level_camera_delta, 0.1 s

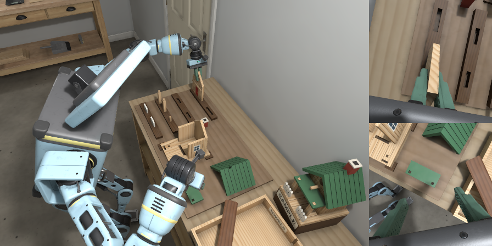R 24 833 480, 17 93 34, 90 0 -44, 80. L 85 919 1226, 14 94 -31, -91 0 -41, 12. Base. Camera 1923, 0 73 68, 100 0 0

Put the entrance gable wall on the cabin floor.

R500500500 L499481499500500500488 B500500500
